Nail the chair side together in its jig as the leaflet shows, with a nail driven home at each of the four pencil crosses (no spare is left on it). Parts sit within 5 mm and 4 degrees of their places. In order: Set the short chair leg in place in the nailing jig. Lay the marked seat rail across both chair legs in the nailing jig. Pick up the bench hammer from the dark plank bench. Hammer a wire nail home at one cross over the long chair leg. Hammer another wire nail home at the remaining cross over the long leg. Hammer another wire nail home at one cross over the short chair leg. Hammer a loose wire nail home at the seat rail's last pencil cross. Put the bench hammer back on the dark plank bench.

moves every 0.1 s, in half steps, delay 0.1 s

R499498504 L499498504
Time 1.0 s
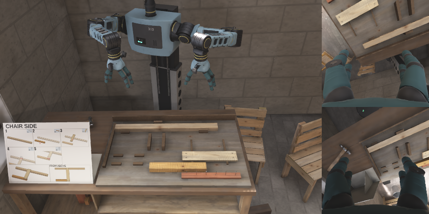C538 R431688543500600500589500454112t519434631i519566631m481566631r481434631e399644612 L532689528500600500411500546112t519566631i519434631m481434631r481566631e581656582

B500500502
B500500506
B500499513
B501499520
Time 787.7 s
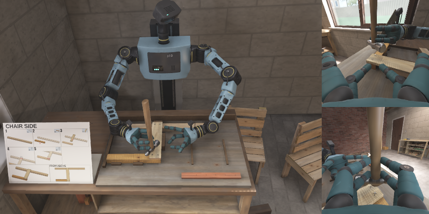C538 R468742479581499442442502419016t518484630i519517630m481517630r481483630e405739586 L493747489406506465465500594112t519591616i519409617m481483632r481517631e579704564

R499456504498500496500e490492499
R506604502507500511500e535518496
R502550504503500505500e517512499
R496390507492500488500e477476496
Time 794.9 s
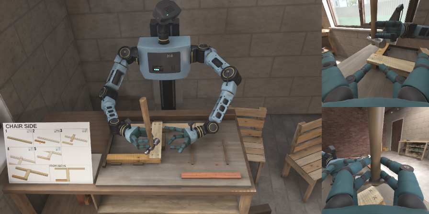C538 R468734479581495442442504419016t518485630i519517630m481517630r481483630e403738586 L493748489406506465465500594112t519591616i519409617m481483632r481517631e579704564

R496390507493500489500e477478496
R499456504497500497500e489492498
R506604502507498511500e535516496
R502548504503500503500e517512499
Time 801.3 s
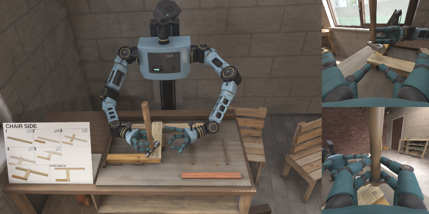C538 R468734479581495442442504419016t518485630i519517630m481517630r481483630e405739586 L493748488406506465465500594112t519591616i519409617m481483632r481517631e579704564

R503548505503500503500
R496390507492500488500e477478496
R499456504497500497500e486488498
R506602502507500511500e531512495
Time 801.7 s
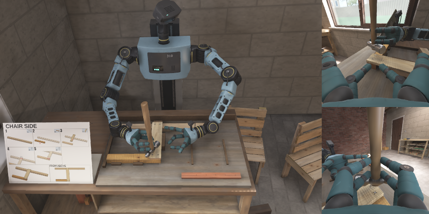C538 R468734479581495442442504419016t518485630i519517630m481517630r481483630e405740586 L493748489406506465465500594112t519591616i519409617m481483632r481517631e579704564

R503548505505500504500e515510497
R496376507492500488500e473476495
R497384510495500490500
R502500510502498504500
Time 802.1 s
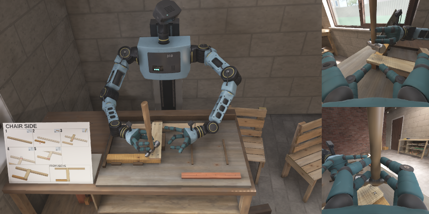C538 R468731479581494441442504419016t518485630i519517630m481517630r481483630e403737586 L493748489406506465465500594112t519591616i519409617m481483632r481517631e579704564

R505586507508500509500
R503584503
R503550503502500501500
R500526506
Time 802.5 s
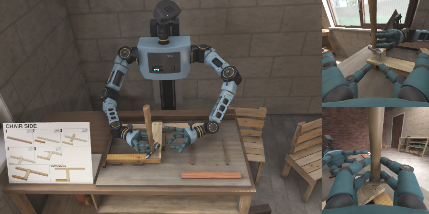C538 R468745480581500442442505419016t518484630i519517630m481517630r481483630e406741587 L493748489406506465465500594112t519591616i519409617m481483632r481517631e579704564

R500510506
hold
hold
hold
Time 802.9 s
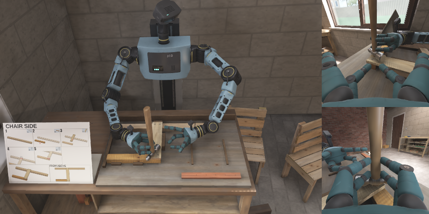C538 R468746480581499442442504419016t518484630i519517630m481517630r481483630e407741587 L493747489406506465465500594112t519591616i519409617m481483632r481517631e579704564

R496410502494500492500e478476492
R493356502492500488500
R498474499498500499500
R506638500510500513500
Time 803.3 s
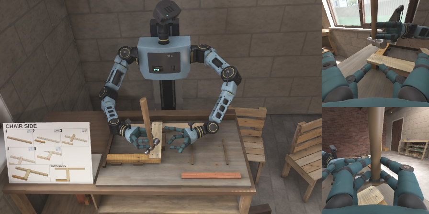C538 R467732480581494442442504419016t518485630i519517630m481517630r481483630e403738586 L493748489406506465465500594112t519591616i519409617m481483632r481517631e579704564

R504562501505500504500e520512498
R498394506493500489500e475476495
R500456506498500496500e489490498
R505602504507498511500e535516496
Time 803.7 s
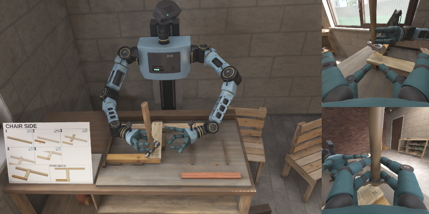C538 R468734479581495441442504419016t518485630i519517630m481517630r481483630e405739586 L493748488406506465465500594112t519591616i519409617m481483632r481517631e579704564

R503548505502498504500e517510499
R498390506492500488500e475478495
R499456504498500496500e489492498
R505604504508500509500e535516496
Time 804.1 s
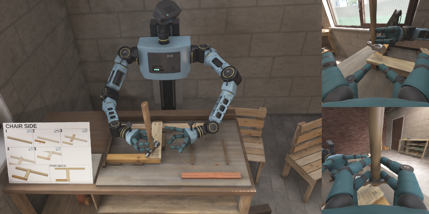C538 R468734479581495442442504419016t518485630i519517630m481517630r481483630e405739586 L493748489406506465465500594112t519591616i519409617m481483632r481517631e579704564

R503548505505500504500e517510499
R496390507493500489500e477478496
R499456504497500497500e489492498
R506602502507500511500e535516496
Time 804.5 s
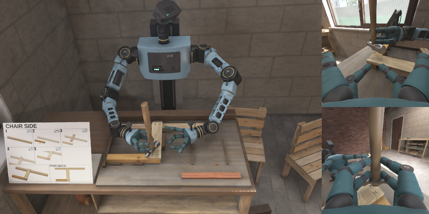C538 R468734479581495442442505419016t518485630i519517630m481517630r481483630e405739586 L493748489406506465465500594112t519591616i519409617m481483632r481517631e579704564

R505548504502500504500e517512499
R496390507492500488500e477478496
R498456506498500496500e489492498
R505602504508500509500e535518496
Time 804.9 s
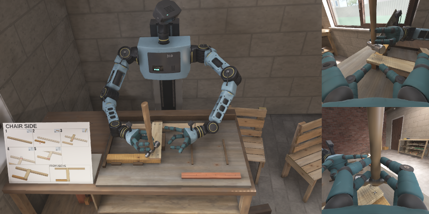C538 R467734479581495441442504419016t518485630i519517630m481517630r481483630e404738586 L493748489406506465465500594112t519591616i519409617m481483632r481517631e579704564

R503548505503498505500e517512499
R498390506492500491500e477478493
R499456504497500497500e489490498
R505604504508500509500e535516496
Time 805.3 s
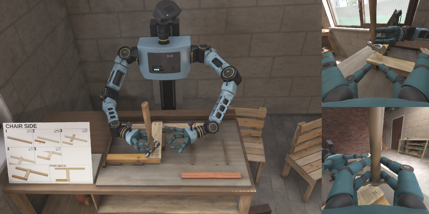C538 R468734479581496441442504419016t518485630i519517630m481517630r481483630e404738586 L493748489406506465465500594112t519591616i519409617m481483632r481517631e579704564

R503548505503500503500e517510499
R498390506492500488500e477478496
R499456504497500497500e489492498
R505604504507498511500e534516495
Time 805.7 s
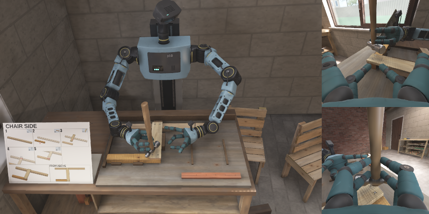C538 R468734479581495441442504419016t518485630i519517630m481517630r481483630e405739586 L493748489406506465465500594112t519591616i519409617m481483632r481517631e579704564

R503548505503498503500e517512499
R496388507492500488500e477478496
R499456504498500496500e490492499
R506602502507500511500e535516496
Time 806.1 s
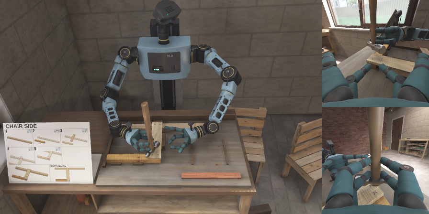C538 R468734479581495442442504419016t518485630i519517630m481517630r481483630e405739586 L493748488406506465465500594112t519591616i519409617m481483632r481517631e579704564

R505548504505500504500e517512499
R496390507493500489500e477478496
R499456504498500496500e489492498
R505604504507500511500e535516496
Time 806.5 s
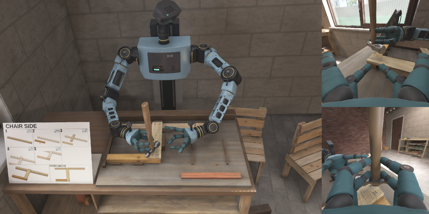C538 R468734479581495442442505419016t518485630i519517630m481517630r481483630e404738586 L493748489406506465465500594112t519591616i519409617m481483632r481517631e579704564

R503548505502500504500e516512500
R496388507491500489500e477478496
R499456504498500496500e489492498
R506604502508498509500e535514493
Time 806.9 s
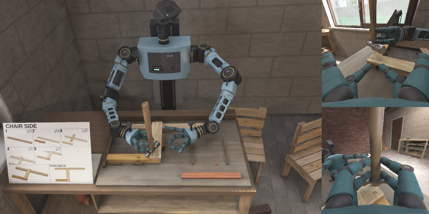C538 R468734479581495441442504419016t518485630i519517630m481517630r481483630e405739586 L493748488406506465465500594112t519591616i519409617m481483632r481517631e579704564

R503550505505498504500e517510499
R496388507491500489500e477478496
R499456504497500497500e490492499
R506602502507500511500e535516496
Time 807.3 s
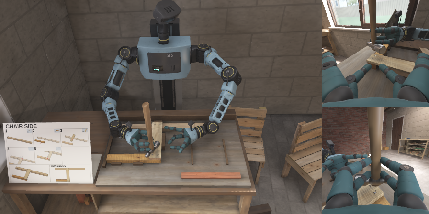C538 R468734479581495442442504419016t518485630i519517630m481517630r481483630e405739586 L493748488406506465465500594112t519591616i519409617m481483632r481517631e579704564

R502548504505500504500e517512499
R496390507492500488500e477480496
R498456506498500496500t501520490i500471482e489492498
R506608502507500511500t501516491i500477485m500476484r500525483e534514495
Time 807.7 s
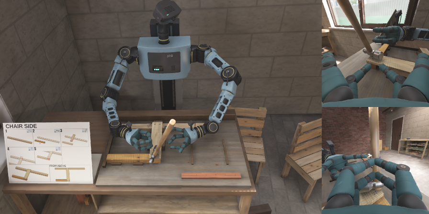C538 R468735479581495442442504419000t518494626i519504625m481505626r481495626e404738586 L493748489406506465465500594112t519591616i519409617m481483632r481517631e579704564

R503548503503500505500
R498408506494500492500t500495505i500506506m500506506r500495505
R493366508492500488500
R495426509t500497504i500504505m500504505r500497504
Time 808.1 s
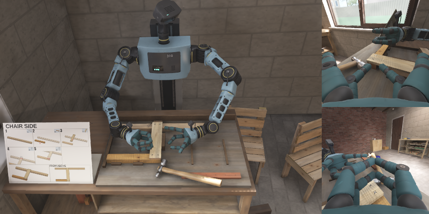C538 R468735479581496442442504419000t518492629i519506628m481507628r481493628e405739586 L493748489406506465465500594112t519591616i519409617m481483632r481517631e579704564

Rt500502501i500499502m500499502r500501502
Rt500505500i500496500m500496500r500504500
Rt500505500i500495500m500495500r500505500
Rt500509496i500486493m500485493r500514493
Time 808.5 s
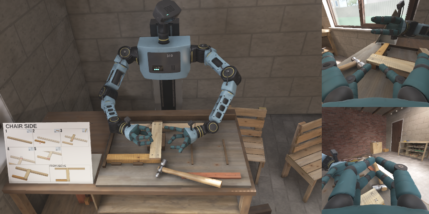C538 R467731480581494442442505419000t518493631i519507631m481508631r481493631e403738586 L493748489406506465465500594112t519591616i519409617m481483632r481517631e579704564

Rt500510494i500481490m500481490r500518490
Rt500488499i500506499m500498497r500501498
Rt500481503i500511502m500499498
Rt500472505i500516504
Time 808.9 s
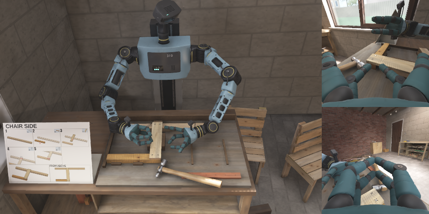C538 R467730480581493442442505419007t518485631i519508630m481507630r481493630e403738586 L493748489406506465465500594112t519591616i519409617m481483632r481517631e579704564

Rt500471504i500516504
Rt500471500i500516503r500502499
Rt500471496i500516502
Rt500471493i500516501
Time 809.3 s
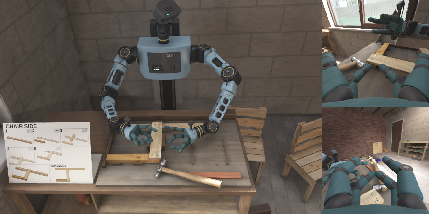C538 R467730480581493442442505419061t518449634i519527635m481507630r481493630e403738586 L493748489406506465465500594112t519591616i519409617m481483632r481517631e579704564

Rt500472490i500517500
Rt500476489i500517499
Rt500482490i500517498
Rt500487492i500517497
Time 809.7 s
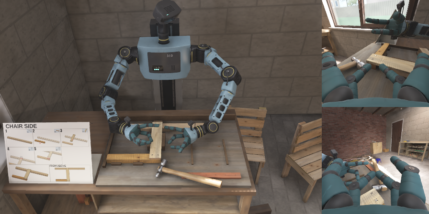C538 R467730480581493442442505419107t518421623i519544635m481507630r481493630e403738586 L493748489406506465465500594112t519591616i519409617m481483632r481517631e579704564

Rt500491494i500516496
Rt500495497i500516495
Ri500516495
Ri500516494
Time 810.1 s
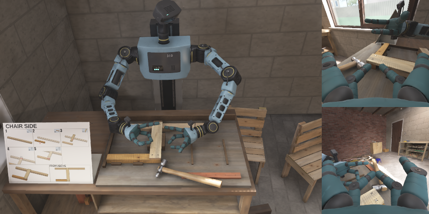C538 R467730480581493442442505419112t518409616i519562631m481507630r481493630e403738586 L493748489406506465465500594112t519591616i519409617m481483632r481517631e579704564

Ri500515493
R502500501i500513493
Ri500510495
Ri500507496
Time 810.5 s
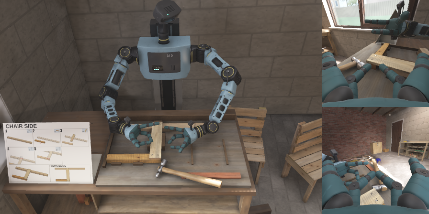C538 R468731480581493442442505419112t518409616i519579624m481507630r481493630e403738586 L493748489406506465465500594112t519591616i519409617m481483632r481517631e579704564

Ri500506497
Ri500506496
hold
R500498506502500501500i500505497
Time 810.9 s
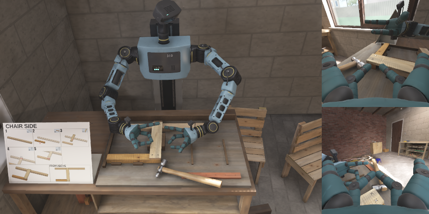C538 R468731480581493442442505419112t518409616i519586619m481507630r481493630e404738586 L493748489406506465465500594112t519591616i519409617m481483632r481517631e579704564

R498496514503496505500
R498492524504494511500
R495488540509488521500
R494486553511484528500i500501499
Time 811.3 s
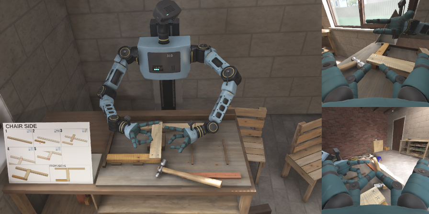C538 R468730482583498444444504417112t518409616i519591617m481507630r481493630e401737587 L493748489406506465465500594112t519591616i519409617m481483632r481517631e579704564

R492486562514480533500
R492486564515480534500i500501499
R492486564515480534500i500501499
R494490563514480536500i500501499
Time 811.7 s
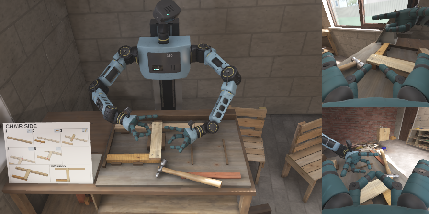C538 R466728494587522455454501411112t518409616i519591616m481507630r481493630e389725589 L493748489406506465465500594112t519591616i519409617m481483632r481517631e579704564

R495496564513478537500
R496504563511476536500e480452499
R498510561510476535500
R499512562510476535500
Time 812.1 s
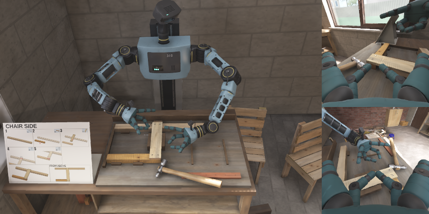C538 R465729504585541467464498407112t518409616i519592616m481507630r481493630e384719590 L493748489406506465465500594112t519591616i519409617m481483632r481517631e579704564

R499514562510476535500
R500514561508474536500
R500516561507474535500
R500516561507476535500
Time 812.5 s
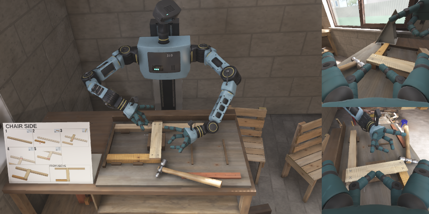C538 R465732516577562483481497402112t518409616i519592615m481507630r481493630e383712589 L493748489406506465465500594112t519591616i519409617m481483632r481517631e579704564

R500516561508476533500
R500518558510476535500
R501526554508478533500
R504536551504480532500
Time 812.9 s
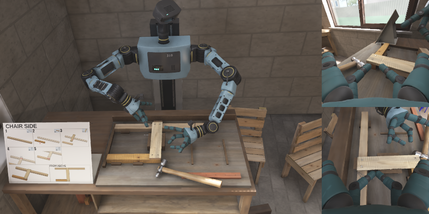C538 R465736525566575495493499400112t518409616i519592615m481507630r481493630e383710589 L493748489406506465465500594112t519591616i519409617m481483632r481517631e579704564

R505546546501482530500
R506554545499484528500
R505556544501484527500e508496491
R505552541500486524500e507498492
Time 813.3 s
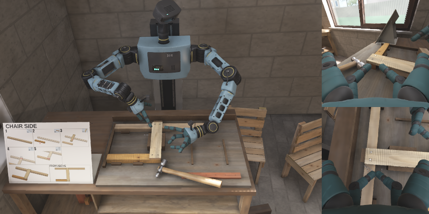C538 R465746535549587502505499400112t518409616i519592615m481507630r481493630e384709587 L493748489406506465465500594112t519591616i519409617m481483632r481517631e579704564

R502540531500488518500
R503526521500492513500
hold
R500504506
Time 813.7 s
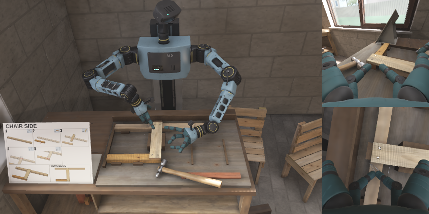C538 R466752539541591505511500401112t518409616i519592615m481507630r481493630e385709586 L493748489406506465465500594112t519591616i519409617m481483632r481517631e579704564

R500500503
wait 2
R496502502500496500500
R490506502500492500500
R483512501500488500500
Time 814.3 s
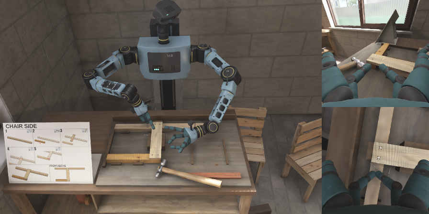C538 R465752539541591505513500401112t518409616i519592615m481507630r481493630e385709586 L493748489406506465465500594112t519591616i519409617m481483632r481517631e579704564

R477514502500484500500
R480514502500484500500
R484514500500488500500
R490512499499492502500
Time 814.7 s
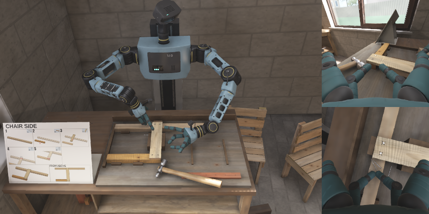C538 R462755539540591509521500402112t518409616i519592615m481507630r481493630e384710587 L493748489406506465465500594112t519591616i519409617m481483632r481517631e579704564

R494508500499494502500
R497504503
R500502503500498500500
R500500503
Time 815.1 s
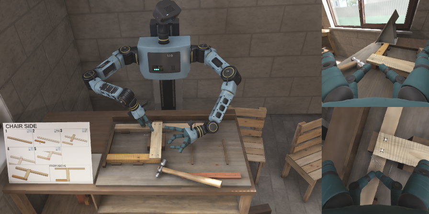C538 R461756539539591510525500403112t518409616i519592615m481507630r481493630e384711587 L493748489406506465465500594112t519591616i519409617m481483632r481517631e579704564

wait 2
R499500502
hold
R500502503
R500502503
R500502503
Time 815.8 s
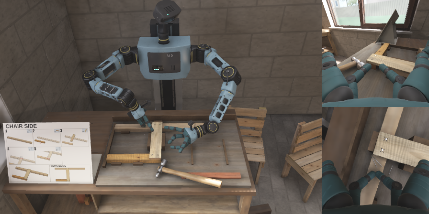C538 R461757539539591510525500403112t518409616i519592615m481507630r481493630e384711587 L493748489406506465465500594112t519591616i519409617m481483632r481517631e579704564

R500502503
R500504503m500497499
Rm500495498
Rm500493497r500503499
Rm500491496r500505498
Rm500490495r500506497
R500504500m500496498r500508496
Rm500498499r500508497
Rm500499500r500505499
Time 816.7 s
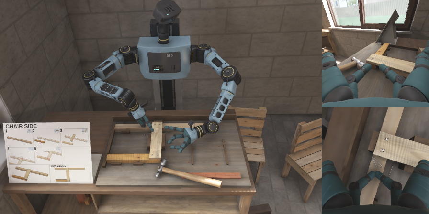C538 R461757539539591510525500403112t518409616i519592615m481506629r481494629e385711587 L493748489406506465465500594112t519591616i519409617m481483632r481517631e579704564

Rr500503500
Rr500503499
R500502500r500504498
R500500503r500505497
R500498503m500498499r500507497
R500496503m500497499r500504499
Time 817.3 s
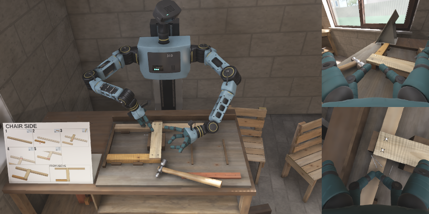C538 R461757539539591510525500403112t518409616i519592615m481506630r481494630e385711587 L493748489406506465465500594112t519591616i519409617m481483632r481517631e579704564

R503494503500494500500m500498499r500502499
R505492504500488500500
R507492504500484500500
R509494505498480499500r500502499
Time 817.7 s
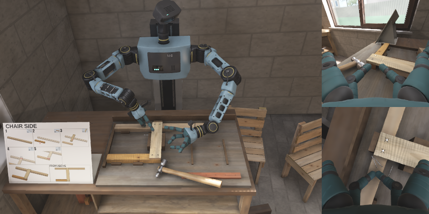C538 R461756539539591512528500404112t518409616i519592615m481507630r481494630e385711586 L493748489406506465465500594112t519591616i519409617m481483632r481517631e579704564

R510494506500476500500
R509494508500476500500
R513496506500482500500
R513498506500488500500
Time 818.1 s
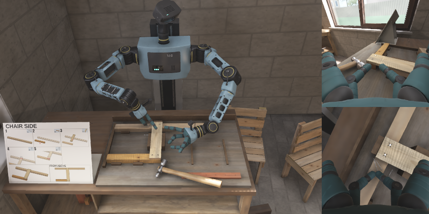C538 R463755540537591517541500409112t518409616i519592615m481507630r481493630e387711584 L493748489406506465465500594112t519591616i519409617m481483632r481517631e579704564

R516500506
R515500507
R510502506
R505504504
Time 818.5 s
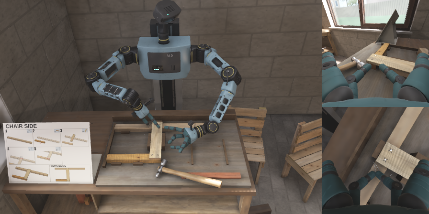C538 R465755541536591519545500411112t518409616i519592615m481507630r481493630e390711582 L493748489406506465465500594112t519591616i519409617m481483632r481517631e579704564

R502506501
R500506503
R500504503
R500502503
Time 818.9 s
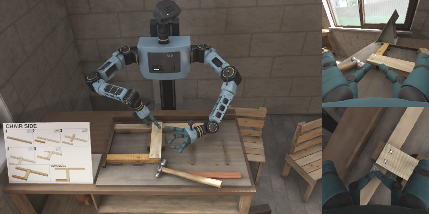C538 R466756541536591519545500411112t518409616i519592615m481507630r481493630e390711582 L493748489406506465465500594112t519591616i519409617m481483632r481517631e579704564

R499502502
hold
hold
hold
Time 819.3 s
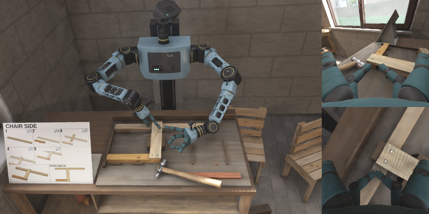C538 R466757541536591519545500411112t518409616i519592615m481507630r481493630e390712582 L493748489406506465465500594112t519591616i519409617m481483632r481517631e579704564

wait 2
R497500503
hold
R496500505
R496500505
R495500503
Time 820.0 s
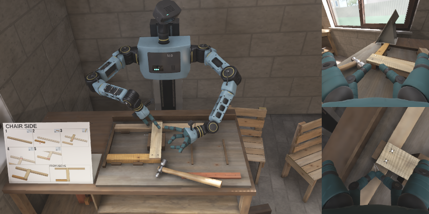C538 R465757541536591519545500411112t518409616i519592615m481507630r481493630e389712583 L493748489406506465465500594112t519591616i519409617m481483632r481517631e579704564

R493500502
R493500502
R492500503
R492500503
